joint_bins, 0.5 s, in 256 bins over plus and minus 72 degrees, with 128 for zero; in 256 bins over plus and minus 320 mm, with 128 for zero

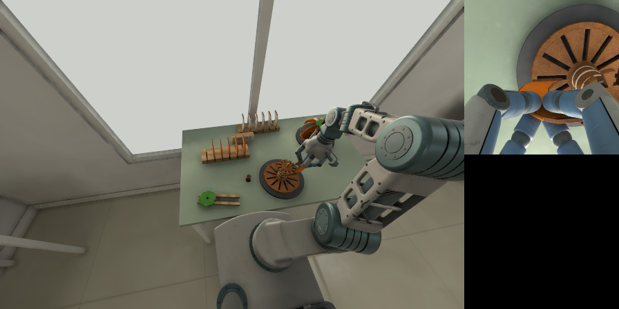R joints 93 -69 7 120 -9 54 -61, 347 -256 124, 0 10 -99, 72 69 7, 10, tips 0 -14 157, 15 0 157, 0 15 157, -15 0 157. Torso joints 581. Base. Camera 13 149 725, 59 -11 -80, -18 -98 0

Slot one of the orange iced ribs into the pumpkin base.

127 126 128 131 128 125 132 0 128 128 128 128 128 128 128 128 128 128 128 128 128 128 128 128
